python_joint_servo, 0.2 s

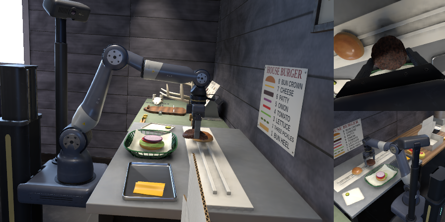R joints -5 30 65 0 85 4, 545 40 92, 0 -1 -100, 2 -100 1, 95. Torso joints 349. Base. Camera 444 -1068 391, -2 98 -19, 100 3 6
arm.servo_j([-0.085, 0.516, 1.142, -0.005, 1.484, 0.062])
arm.gripper.move(0.095)
torso.move(0.349)
base.move(0.000, 0.000, 0.000)

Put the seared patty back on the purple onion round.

arm.servo_j([-0.110, 0.405, 1.296, -0.005, 1.440, 0.087])
arm.gripper.move(0.094)
